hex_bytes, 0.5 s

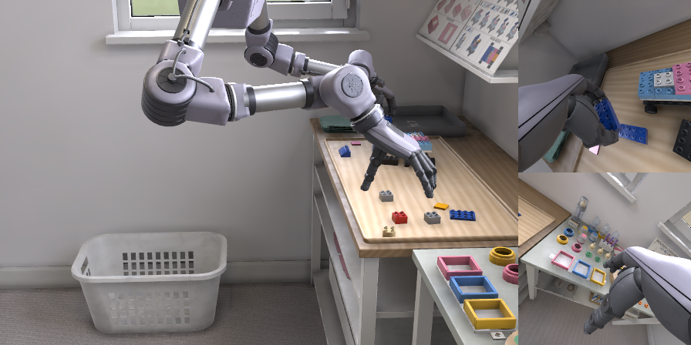R 259 477 1245, 0 100 0, 99 0 -13, 96, tips 15 -12 123, 26 105 124, 5 106 125, -16 106 122, -40 102 103. L 400 613 2216, 0 100 0, -76 0 -65, 57, tips 15 -12 124, 24 -84 125, 5 -84 125, -12 -42 56, -28 -40 51. Base. Camera 732, 0 34 94, 100 1 0

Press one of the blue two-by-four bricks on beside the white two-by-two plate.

800800800800800800000800800800800800800800800800800800800800800800A986F47A07F9809C5A8F3800800800800800800800800800800800800800800800800800800
